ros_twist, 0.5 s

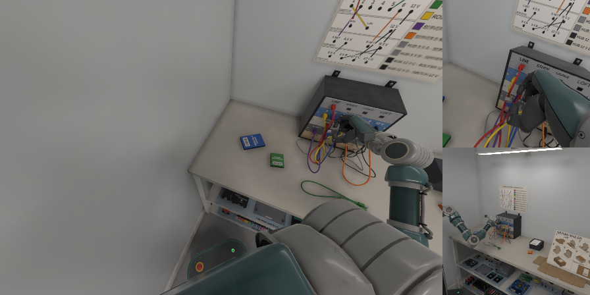R 325 -576 175, 52 11 -85, 72 -58 37, 11, tips 17 28 106, 17 66 107, 6 43 74, -10 40 66, -21 39 59. Base. Camera 117 -33 632, 54 -21 -82, -37 -93 0

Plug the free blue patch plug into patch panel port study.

twist: {linear: {x: 0.009, y: 0.003, z: -0.022}, angular: {x: 0.00, y: 0.01, z: 0.02}}
gripper: {position: 0.012}
thumb: {thumb_x: 0.000, thumb_y: 0.000, thumb_z: 0.000}
index: {index_x: 0.000, index_y: 0.000, index_z: 0.000}
middle: {middle_x: 0.000, middle_y: 0.000, middle_z: 0.000}
ring: {ring_x: 0.000, ring_y: 0.000, ring_z: 0.000}
little: {little_x: 0.000, little_y: 0.000, little_z: 0.000}
cmd_vel: {linear: {x: 0.000, y: 0.000}, angular: {z: 0.000}}
